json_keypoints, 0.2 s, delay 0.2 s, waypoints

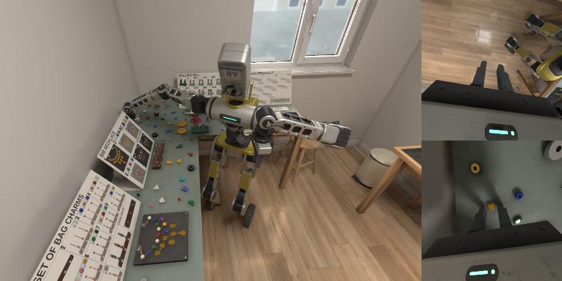R 132 -744 16, 0 0 -100, -84 54 0, 25. L 340 214 316, 0 -1 -100, -87 -49 1, 24. Base. Camera 918 304 877, -69 -36 -63, -45 89 -1
{"right": {"points": [132.0, -743.9, 136.4, 150.7, -756.4, 16.4, 113.0, -732.1, 16.4]}, "left": {"points": [340.1, 214.4, 436.4, 320.4, 202.8, 316.5, 359.0, 224.4, 316.2]}, "base": [0.0, 0.0, 0.000]}

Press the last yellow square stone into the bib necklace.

{"right": {"points": [132.2, -743.8, 136.7, 140.6, -749.8, 16.7, 123.8, -738.9, 16.7]}, "left": {"points": [340.4, 213.7, 436.1, 320.9, 201.9, 316.3, 359.2, 224.0, 316.0]}}
